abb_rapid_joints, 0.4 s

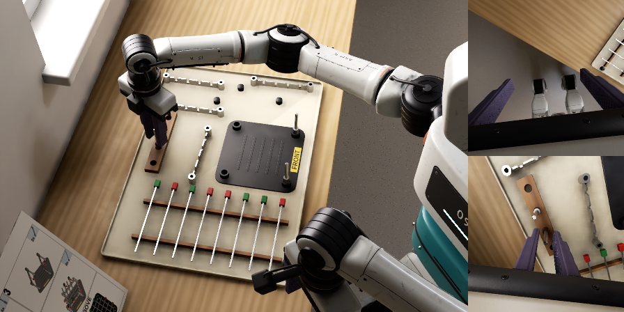R joints 79 65 -63 56 -103 101 -34, 481 -593 58, 0 0 -100, -38 93 0, 26. L joints 128 11 -100 76 -53 97 -116, 441 24 263, 0 0 -100, 0 -100 0, 128. Torso joints 260. Camera 704 362 1260, -24 -55 -80, -90 44 -4
T_ROB_R: MoveAbsJ [78.8,65.2,-63.5,56.0,-103.0,100.6,-33.8], vmax, fine, tool0;
T_ROB_R: g_MoveTo 25.8;
T_ROB_L: MoveAbsJ [128.0,11.2,-100.2,75.8,-53.4,97.2,-116.4], vmax, fine, tool0;
T_ROB_L: g_MoveTo 128.0;
Set_torso [260.5];

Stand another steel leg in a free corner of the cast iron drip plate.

T_ROB_R: g_MoveTo 0.0;
